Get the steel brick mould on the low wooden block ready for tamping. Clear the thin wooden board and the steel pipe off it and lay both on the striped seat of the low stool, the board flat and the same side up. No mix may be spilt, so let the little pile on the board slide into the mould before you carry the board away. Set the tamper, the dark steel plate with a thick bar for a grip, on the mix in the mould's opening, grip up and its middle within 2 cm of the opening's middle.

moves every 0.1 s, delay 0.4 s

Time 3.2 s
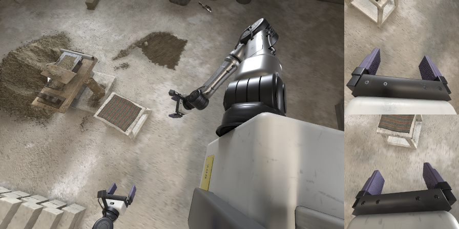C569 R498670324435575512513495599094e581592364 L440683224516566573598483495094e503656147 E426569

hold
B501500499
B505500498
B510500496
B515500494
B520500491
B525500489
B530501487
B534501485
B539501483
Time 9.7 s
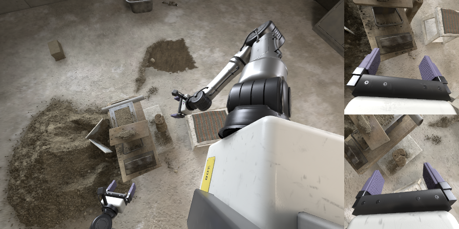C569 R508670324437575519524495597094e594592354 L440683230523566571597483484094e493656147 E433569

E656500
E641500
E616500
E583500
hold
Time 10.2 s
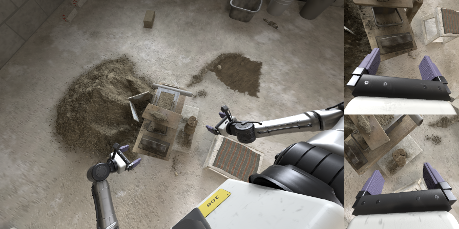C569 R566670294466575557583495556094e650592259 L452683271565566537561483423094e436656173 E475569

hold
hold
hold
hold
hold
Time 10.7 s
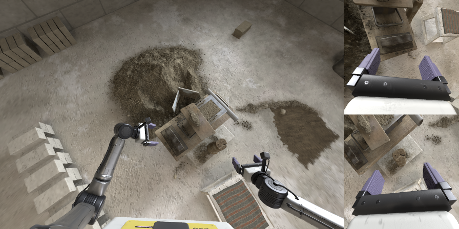C569 R587670254498575566600495508094e643592181 L476683289575566501516483403094e415656211 E504569

hold
R502502505500499500500 L499501500503503503500
R505504512500498500495 L497503500506507506496
R508508523501496499500 L495504501511513511500
R511510531501494499491 L493506502515517515492
R513512536501493499500 L492507503518520517500
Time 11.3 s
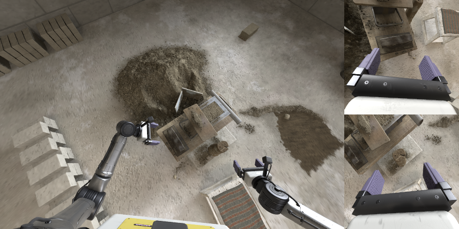C569 R587670253499575566600495507094e642592180 L477683289574567499514484402094e414656213 E505569

R514512537502492499489 L492507503519521518500
R514513536502492499500 L492506502518522518500
R514513536501493499496 L491506502516523519500
R514513536501493499500 L491505502515524519500
R514513537501493499496 L491504503514524519497
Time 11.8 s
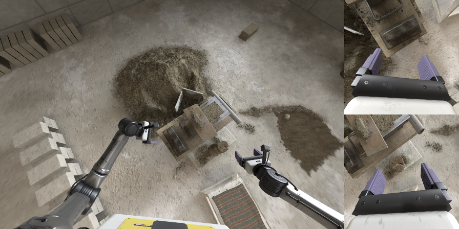C569 R593675268493574567598494518082e642597186 L474686290554584500484510402086e407653219 E505569

R514513537501493499500 L491504503513524519500
R513513536501493499497 L492503503513524520494
R514513536501492499500 L492502503512525520500
R514513536501492499496 L492502503510525520487
R514513536502493499500 L491501503509524521500
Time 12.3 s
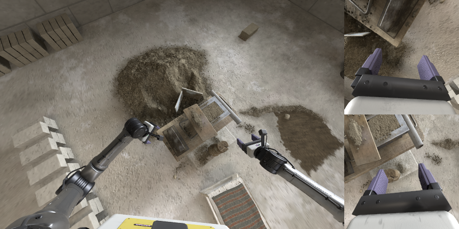C569 R600683287485573567595491530074e640603197 L469689291524597508440521423086e401649228 E505569

R513514535502493500500 L491500503508524521495
R511514532501493499500 L492499503507523520500
R511513529501493499500 L493499503506521519500
R510515527501493499500 L493498503506521520500e499492519
R512516527501492498500 L492497503505522523500e500491520
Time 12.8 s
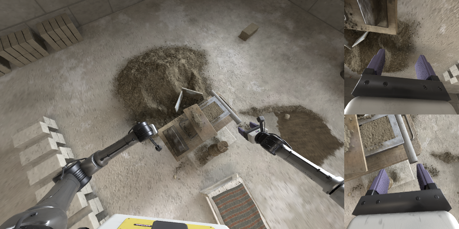C569 R606690306477571566590490542067e638605216 L465689292494597522408503460068e399645237 E505569

R509514523501493498500 L492496504505522524500e502491519
R506510517501495499500 L492495504504522525497
R503507507 L492495503504521525497
L493494502503521526500
R501501498 L493494502503520527497
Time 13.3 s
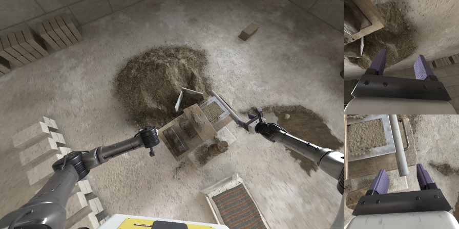C569 R612698322469570565583486554067e631600240 L460688294468585541407464500068e399641247 E505569

L493492503503519528500
R500500501500499500500 L493492504502517529500e507492519
L494491504502516528500e508491519
L494492504502514525500e505496509
L496494502501511519500e501504495
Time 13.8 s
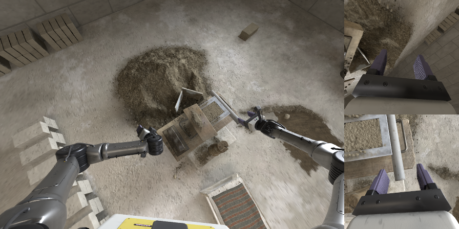C569 R613699323469570564582486555067e629601244 L457685295451565558435428525065e401637255 E505569

R500501498 L497498499500506512500e500507491
hold
hold
hold
hold
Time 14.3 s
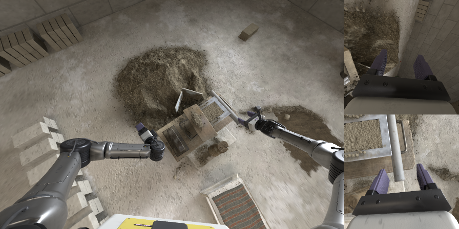C569 R612699323468570564582486556067e629601244 L454681297444543571474409534065e402637258 E505569

hold
R496506502500500500497
R492514507
R486523513500499499500
R483528517
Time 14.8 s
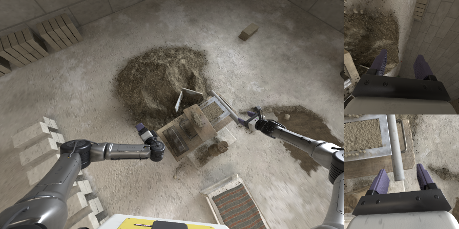C569 R613699323468570564582486556067e629601244 L454681297444542571474409534065e402637257 E505569

R484529517
R488527514499500500500
R493521510
R497515507500500500488
R499508503 L501500500
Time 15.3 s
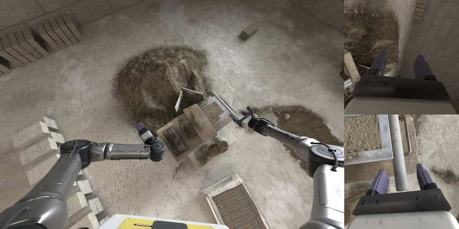C569 R606710329468570564581486557067e618611251 L454681297444543571474409534065e402637257 E505569

hold
hold
R501500500500500499460
R501500500500500499460
R500500501500500500460
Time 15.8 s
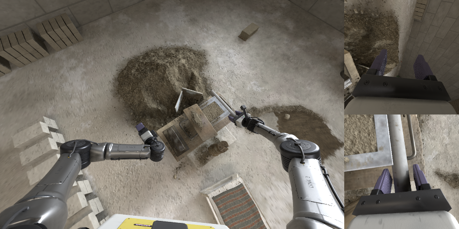C569 R604717332467570563581486557052e608618255 L454681297444543571474410534065e402637258 E505569

R500499501500500500464
hold
hold
hold
hold
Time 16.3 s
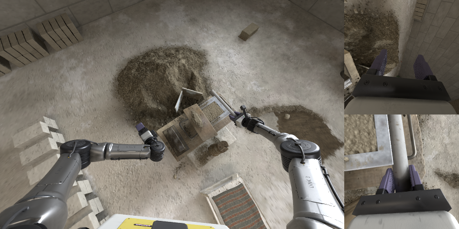C569 R604717332468570563581486557035e608618256 L454681297444543571474410534065e402637258 E505569

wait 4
R501499502
hold
hold
hold
R503499501
R505498501
R509495501501501501500
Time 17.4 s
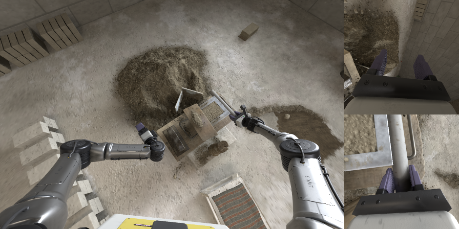C569 R604716332468571563581486557035e608618256 L454681297444543571474410534065e402637258 E505569

R511491501
R512484500
R511475499
R510467496
R509461493
R507458489
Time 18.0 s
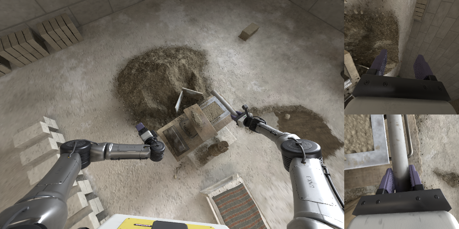C569 R607714332468571563581486557034e611615256 L454681297444543571474410534065e403637258 E505569

R506457486
R504463486
R503471489
R501484495
hold
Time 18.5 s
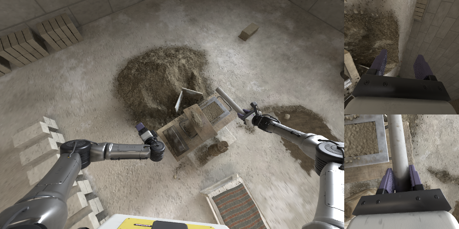C569 R612697328469571563581486557035e628598248 L454681297444543571474410534065e402637258 E505569

hold
R500498501502500502500
hold
hold
R501499501
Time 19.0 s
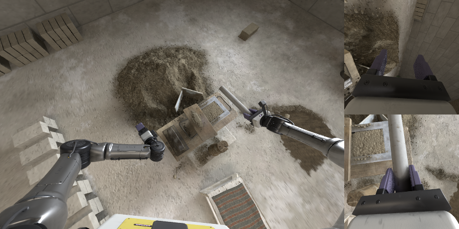C569 R613688324468571563581486557035e633592244 L454681297444543571474410534065e402637258 E505569

hold
R500498501502500501500 B499500497
R500498501 B498498490
B496496478
B493495466
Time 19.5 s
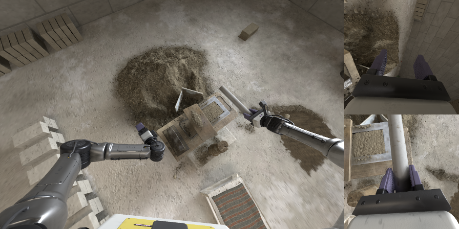C569 R613688324467570563581486557035e633592243 L454681297444543571474410534065e402637258 E505569

B491493454
B490490444
B489489436
B488487429
B488485423
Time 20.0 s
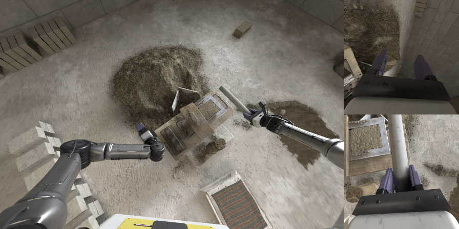C569 R613688325468570564581486556035e633593243 L454681297444542571474409534065e403637257 E505569

B488484420
B488483418
B489482418
B491482419
B493482423
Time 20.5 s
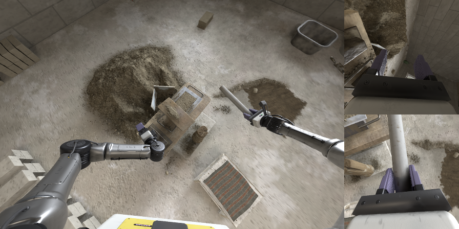C569 R613688325467570564581486556035e636593238 L454681297444542571474409534065e405637259 E505569

B494483428
B495485436
B497487445
B498489455
B498492465
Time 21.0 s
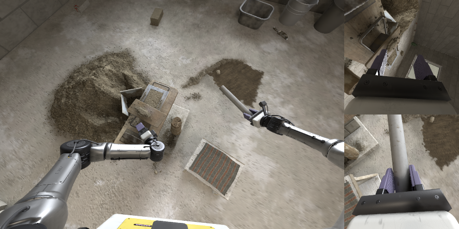C569 R613688324468570564581486556035e635593239 L454681297444543571474409534065e405637260 E505569

B499495476
B500498489
R498499502501500501500
hold
hold
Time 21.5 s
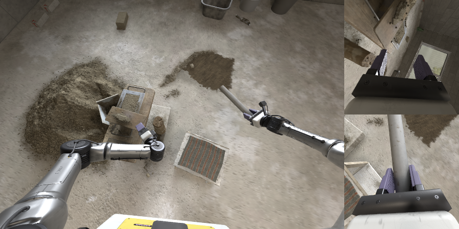C569 R613687324468570564581486557035e633592242 L454682297444543571474410534065e403637258 E505569

R501498500
hold
hold
hold
hold
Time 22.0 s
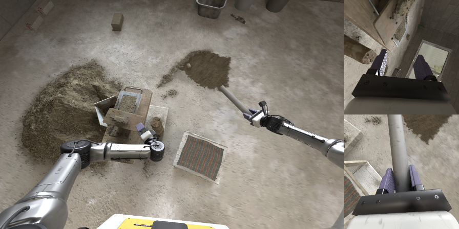C569 R612688325467570564581486557035e633592243 L454681297444542571474409534065e403637257 E505569

L499503502502500502500
L499508503505500504500
L499513504509500507500e511509494
L499517506512500509500e515512491
L498522506513500510500e518515488
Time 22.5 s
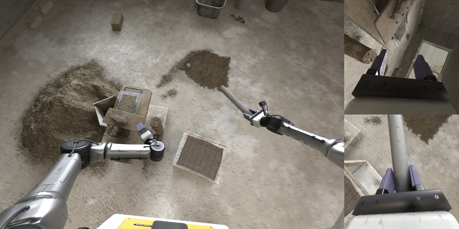C569 R613688324467570564581486557035e633592243 L454681297444542571474409533065e403637258 E505569

L498525506513500510500e521517484
L498529505513500509500e525520479
L499532504511500508500e529520476
R501499500 L499529503508500506500e527518478
L500521502506500504500e521513482
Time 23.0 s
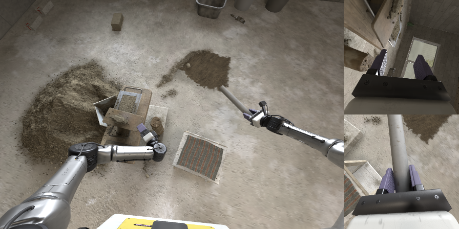C569 R613688324468570564581486557035e633592243 L453690299439520577488402516065e411643253 E505569

L500511501503500502500
hold
hold
hold
hold
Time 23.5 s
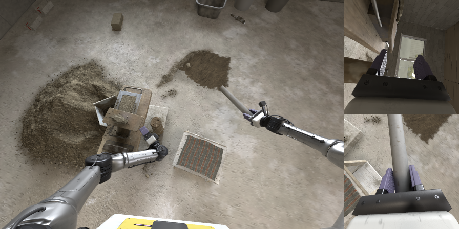C569 R613688324468570564581486557035e633592243 L452703301438500578500400500065e422651243 E505569

hold
hold
L501500501
hold
L501500501
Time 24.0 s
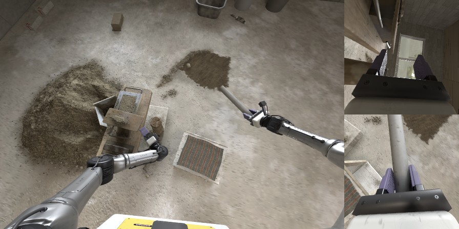C569 R613688324467570564581486557035e633592243 L452704301438500578500400500065e422651243 E505569

L501500501
hold
L498502503500500500493
L494506508
L488510516500500500479
L483513523
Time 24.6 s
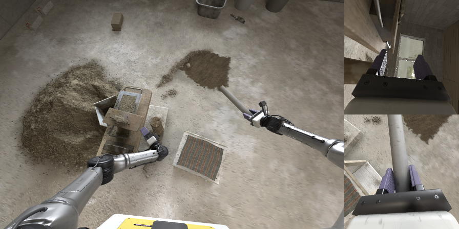C569 R613688324468570564581486557035e633592243 L452704301438500578500400500065e423651243 E505569

L480512527500500500470
L480509527
L482505524500500500483
L486502519
L492501512
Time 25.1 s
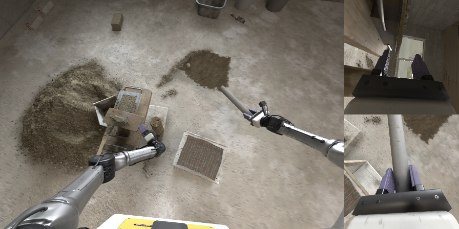C569 R613688324468570564581486557035e633592243 L444709311438500578500400500041e425650246 E505569

L497501505
hold
L501500500
L501500501500500500472
hold
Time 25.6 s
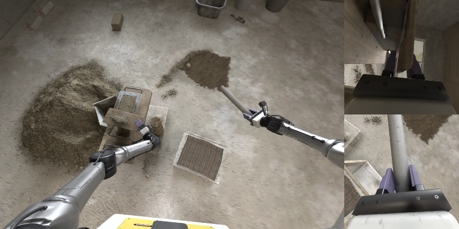C569 R613688324467570564581486557035e633592243 L439710318438500578500400500028e425649249 E505569

hold
hold
hold
hold
hold
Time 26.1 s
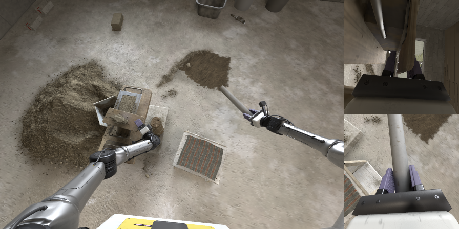C569 R613688324467570564581486557035e633592243 L439710318438500578500400500016e426649249 E505569

hold
hold
hold
hold
hold
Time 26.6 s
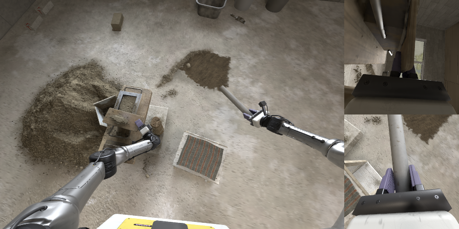C569 R613688324467570564581486557035e633592243 L439710318438500578500400500008e425649249 E505569

hold
hold
L500496500
L500491500
L500485501
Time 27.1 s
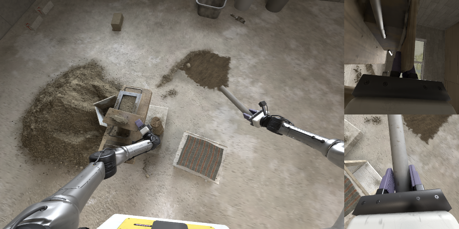C569 R613688324467570564581486557035e633592243 L439710318438500578500400500008e425649249 E505569

L499482501
L498482500500502501500
L496484498500505501500
L493490494501511501500
L489495490501516501500
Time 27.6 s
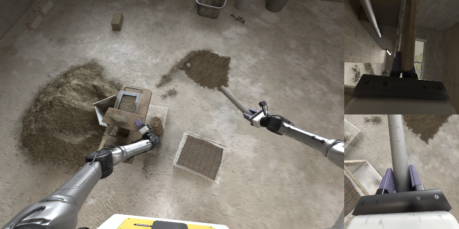C569 R613688324467570564581486557035e633592243 L439704317438501578499400500008e420648249 E505569

L486498486501518502500e463488496
L486498486500519502500
L485499489500519501500
L485499491501519500500
L484499492501519501500
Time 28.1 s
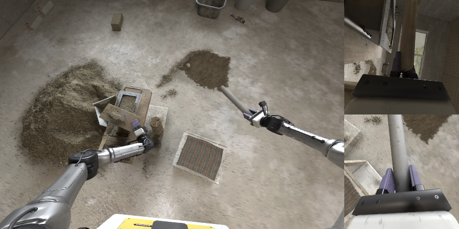C569 R613688324467570564581486557035e633592243 L435701313455501589499400500008e403643247 E505569

L483499493501519501500
L481499494501519501500
L480499495501519501500
L480499497501519502500
L481499500501519502500
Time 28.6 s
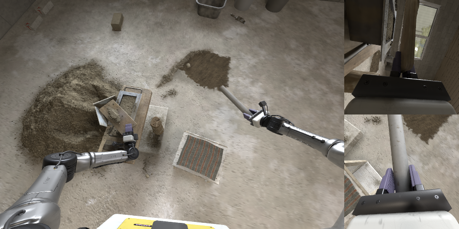C569 R613688324468570564581486557035e633592243 L427701308489501599499400501008e386635245 E505569

L481499501500519502500e486482506
L480498502500519502500e488483508
L480498504501519503500
L479499505501519504500
L480499506500518505500
